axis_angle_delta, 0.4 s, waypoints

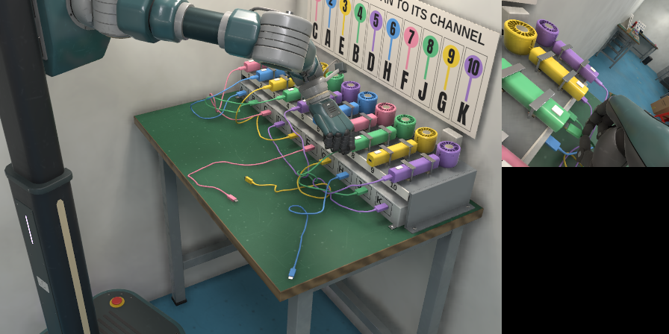R 420 -485 114, 4 -4 -100, -22 -97 3, 0, tips 17 39 107, 19 52 109, 6 46 62, -10 43 56, -22 42 51. Base. Camera -665 -1125 892, 64 54 -55, 65 -76 0

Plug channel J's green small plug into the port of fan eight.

position: 0.3 0.0 0.0; rotation: 0.34 0.85 -0.40 0.1; thumb: 0.1 1.1 -0.7; index: 0.2 -1.0 -0.7; middle: 0.0 0.0 0.0; ring: 0.0 0.1 -0.1; little: 0.1 0.0 0.0
base: 0.0 0.0 0.0
